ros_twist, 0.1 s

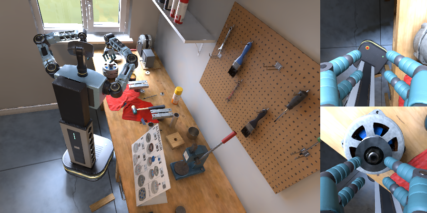R 491 -3 177, 0 0 -100, -21 -98 0, 32, tips 19 -25 131, 19 24 131, -19 22 130, -19 -22 131. L 400 181 200, 2 2 -100, 51 -86 -1, 36, tips 19 26 131, 19 -26 131, -19 -26 131, -19 25 131. Base. Camera -919 -617 1281, 69 3 -72, 24 -95 19

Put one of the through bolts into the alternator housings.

right_twist: {linear: {x: -0.017, y: 0.000, z: 0.034}, angular: {x: 0.00, y: 0.00, z: 0.00}}
right_gripper: {position: 0.036}
right_thumb: {thumb_x: 0.000, thumb_y: 0.000, thumb_z: 0.000}
right_index: {index_x: 0.000, index_y: -0.009, index_z: -0.003}
right_middle: {middle_x: 0.000, middle_y: 0.000, middle_z: 0.000}
right_ring: {ring_x: 0.000, ring_y: 0.000, ring_z: 0.000}
left_twist: {linear: {x: -0.005, y: -0.001, z: 0.002}, angular: {x: 0.00, y: 0.00, z: 0.00}}
left_gripper: {position: 0.036}
left_thumb: {thumb_x: 0.000, thumb_y: 0.000, thumb_z: 0.000}
left_index: {index_x: 0.000, index_y: 0.000, index_z: 0.000}
left_middle: {middle_x: 0.000, middle_y: 0.000, middle_z: 0.000}
left_ring: {ring_x: 0.000, ring_y: 0.000, ring_z: 0.000}
cmd_vel: {linear: {x: 0.000, y: 0.000}, angular: {z: 0.00}}
